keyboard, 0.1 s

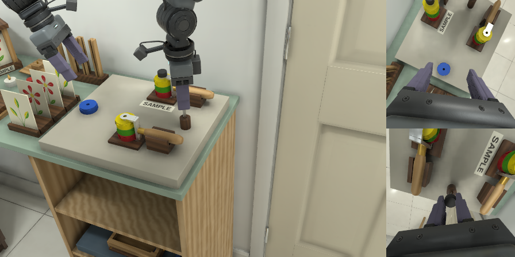R -50 539 792, 0 100 0, -10 0 99, 24. L -319 477 873, 42 91 -5, -11 0 -99, 76. Base. Camera 1514, -3 62 78, 100 5 0

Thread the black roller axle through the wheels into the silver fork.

R> r5 x24
